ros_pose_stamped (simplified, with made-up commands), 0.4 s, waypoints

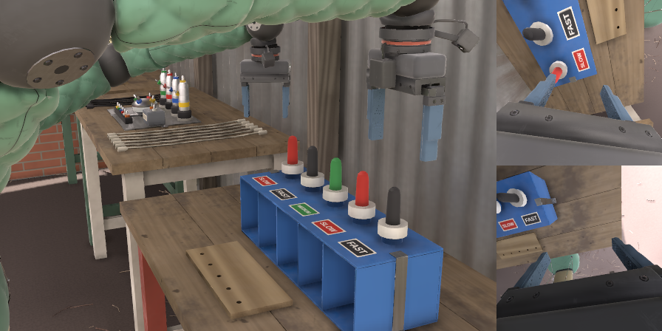R 720 -439 400, 0 0 -100, 0 -100 0, 110. L 781 169 320, 0 0 -100, -85 53 0, 80. Base. Camera 237 -1101 611, 35 89 -29, 93 -37 -2
right_pose: {position: {x: 0.7196, y: -0.4392, z: 0.3999}, orientation: {x: -1.000, y: 0.000, z: 0.000, w: 0.001}}
right_gripper: {position: 0.1100}
left_pose: {position: {x: 0.7808, y: 0.1694, z: 0.3198}, orientation: {x: -0.485, y: 0.874, z: 0.001, w: 0.002}}
left_gripper: {position: 0.0798}
base: {forward: 0.0000, left: 0.0000, turn_left: 0.000}

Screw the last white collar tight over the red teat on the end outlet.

right_pose: {position: {x: 0.7213, y: -0.4394, z: 0.3987}, orientation: {x: -1.000, y: 0.000, z: 0.001, w: 0.001}}
left_pose: {position: {x: 0.7609, y: 0.1691, z: 0.3223}, orientation: {x: -0.485, y: 0.874, z: 0.002, w: -0.001}}
